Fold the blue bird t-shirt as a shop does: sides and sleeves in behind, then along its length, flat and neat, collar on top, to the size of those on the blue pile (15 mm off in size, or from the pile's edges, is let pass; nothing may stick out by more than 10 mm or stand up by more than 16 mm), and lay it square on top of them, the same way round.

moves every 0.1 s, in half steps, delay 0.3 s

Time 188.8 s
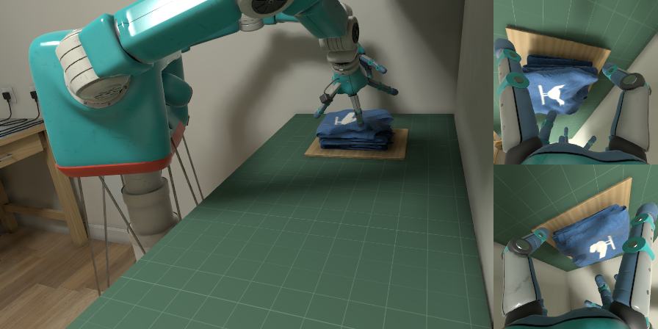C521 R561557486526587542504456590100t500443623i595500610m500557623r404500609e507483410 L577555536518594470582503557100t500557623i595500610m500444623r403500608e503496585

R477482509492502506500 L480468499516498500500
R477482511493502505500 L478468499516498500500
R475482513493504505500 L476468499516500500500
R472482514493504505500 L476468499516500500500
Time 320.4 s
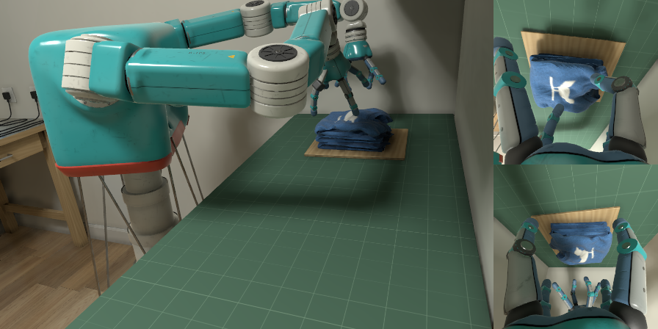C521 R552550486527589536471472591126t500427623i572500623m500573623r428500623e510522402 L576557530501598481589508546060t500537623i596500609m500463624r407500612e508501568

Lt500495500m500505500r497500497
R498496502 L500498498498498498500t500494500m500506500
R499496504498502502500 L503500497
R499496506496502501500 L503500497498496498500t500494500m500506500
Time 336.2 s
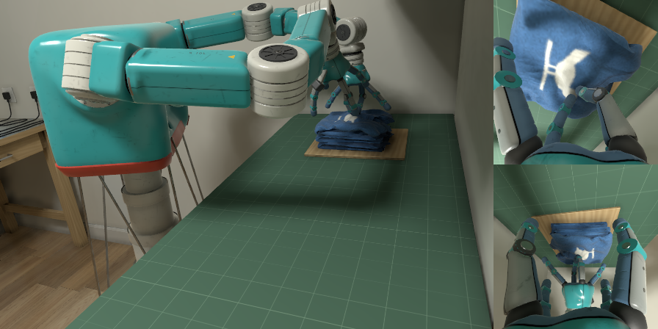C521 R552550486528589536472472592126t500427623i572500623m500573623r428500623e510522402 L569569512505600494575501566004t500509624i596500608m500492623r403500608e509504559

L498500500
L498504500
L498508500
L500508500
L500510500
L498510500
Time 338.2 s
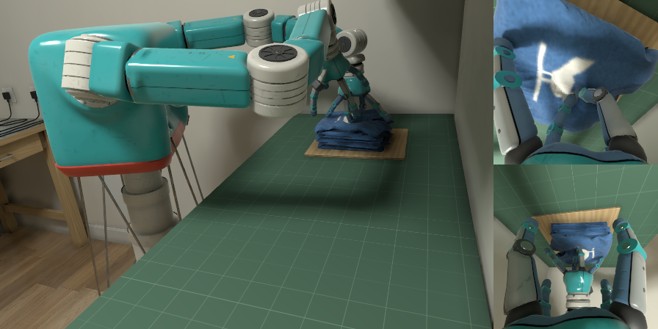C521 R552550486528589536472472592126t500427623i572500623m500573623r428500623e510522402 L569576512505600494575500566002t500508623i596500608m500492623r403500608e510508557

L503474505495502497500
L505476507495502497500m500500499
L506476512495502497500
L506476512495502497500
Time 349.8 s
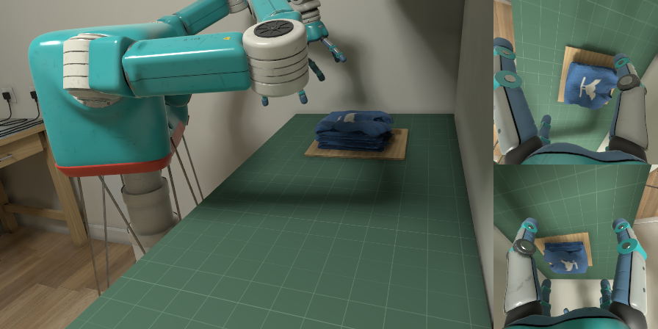C521 R522541478524595518480486597126t500427623i572500623m500573623r428500623e510513400 L550540542516599497582488556126t500573623i596500608m500427623r403500608e493482597

hold
hold
hold
hold
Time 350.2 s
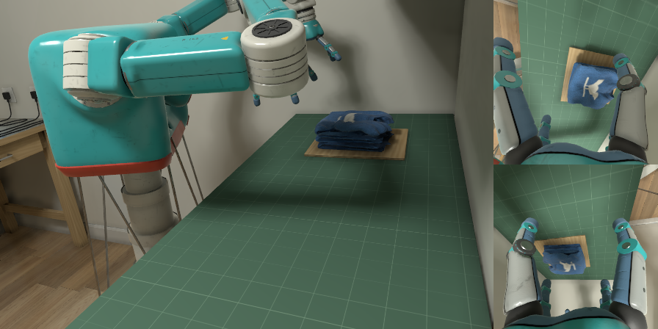C521 R518540476524595518480487597126t500427623i572500623m500573623r428500623e510513398 L548539543516599497582488556126t500573623i596500608m500427623r403500608e491481599

hold
hold
hold
hold
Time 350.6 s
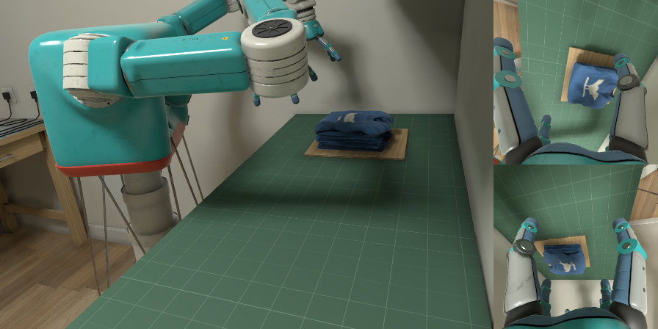C521 R518540476524595518480487597126t500427623i572500623m500573623r428500623e510513398 L548539543516599497582488556126t500573623i596500608m500427623r403500608e491481599

hold
hold
hold
hold
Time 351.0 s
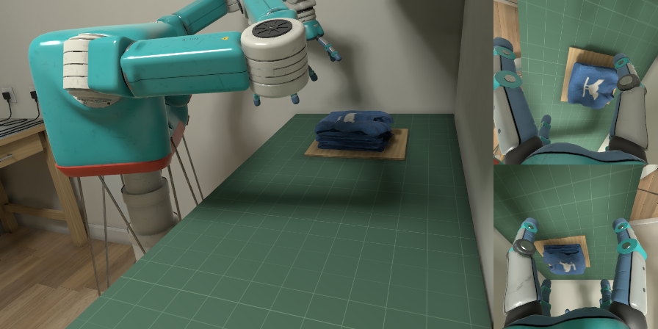C521 R518540476524595518480487597126t500427623i572500623m500573623r428500623e510513398 L548539543516599497582488556126t500573623i596500608m500427623r403500608e491481599

done
